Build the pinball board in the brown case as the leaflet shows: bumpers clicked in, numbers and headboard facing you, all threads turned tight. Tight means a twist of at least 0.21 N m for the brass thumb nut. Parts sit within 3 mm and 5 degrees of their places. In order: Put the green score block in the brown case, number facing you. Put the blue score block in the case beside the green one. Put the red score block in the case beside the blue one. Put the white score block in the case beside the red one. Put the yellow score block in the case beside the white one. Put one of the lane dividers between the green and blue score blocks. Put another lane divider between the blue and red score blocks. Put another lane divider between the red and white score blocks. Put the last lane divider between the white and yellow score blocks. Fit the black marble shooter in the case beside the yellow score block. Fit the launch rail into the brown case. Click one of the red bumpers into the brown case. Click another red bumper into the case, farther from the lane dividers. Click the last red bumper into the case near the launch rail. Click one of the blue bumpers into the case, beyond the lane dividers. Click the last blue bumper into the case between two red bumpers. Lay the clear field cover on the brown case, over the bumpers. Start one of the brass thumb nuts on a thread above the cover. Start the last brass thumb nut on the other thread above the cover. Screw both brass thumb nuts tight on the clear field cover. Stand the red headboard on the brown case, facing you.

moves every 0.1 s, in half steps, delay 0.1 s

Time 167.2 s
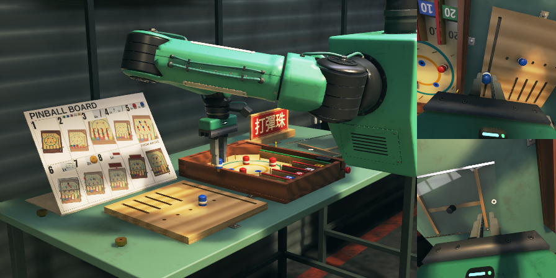C513 R596606752501600500419500442014e684545723 L507608639501600499432500427020e469524559

L528500629e543516617
L527506626e549522611
L525514622e555528608
L522536605e554542596
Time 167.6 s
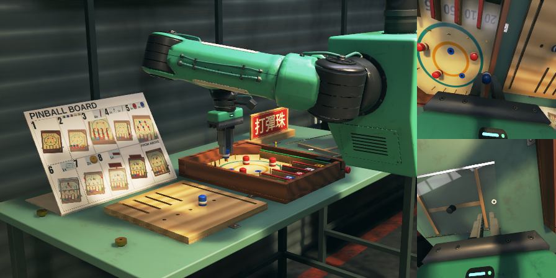C513 R596606752501600500419500442014e685545723 L513608667501600499432500427020e478527584

L517556583e549548578
L509552552
L503532524
L499514504
